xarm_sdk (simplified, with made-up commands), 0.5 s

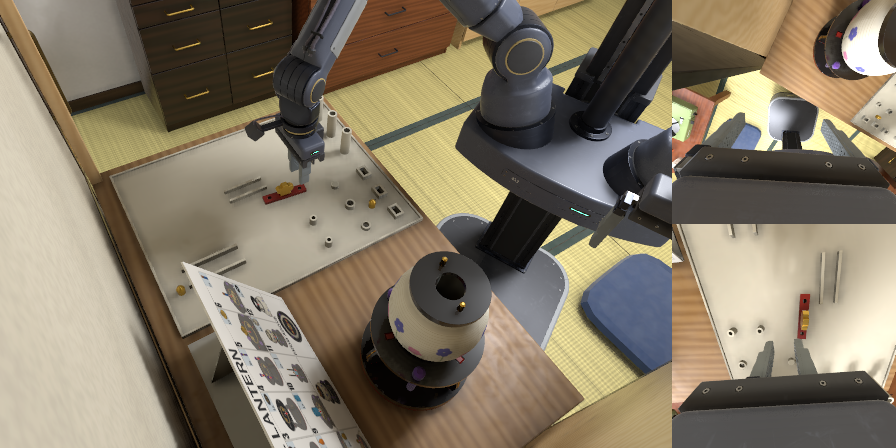R 422 -453 122, 0 0 -100, -42 -91 0, 28. L 430 117 339, 0 0 -100, 0 -100 0, 110. Base. Camera 954 -69 861, -51 -28 -81, -55 83 7
right.set_servo_cartesian([422.0, -453.1, 122.0, -179.7, 0.0, -24.7])
right.set_gripper_position(220)
left.set_servo_cartesian([430.1, 117.0, 338.9, 180.0, 0.1, -0.1])
left.set_gripper_position(850)
base.move(0.0, 0.0, 0.0)

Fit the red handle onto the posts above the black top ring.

right.set_servo_cartesian([415.4, -498.6, 72.7, -180.0, -0.2, -30.6])
left.set_servo_cartesian([430.1, 116.4, 339.1, 180.0, 0.0, -0.1])
